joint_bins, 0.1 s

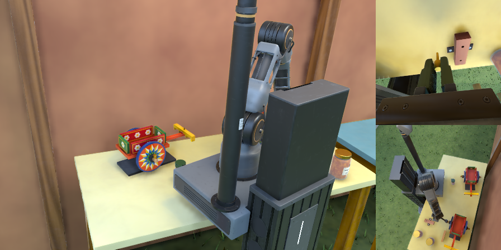R joints 71 26 129 -22 34 -39, 129 -320 866, -24 4 -97, -21 -98 1, 12. Torso joints 507. Base. Camera -680 787 1585, 72 -54 -44, -59 -81 4

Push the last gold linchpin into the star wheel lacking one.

112 120 135 132 131 138 0 128 128 128 128
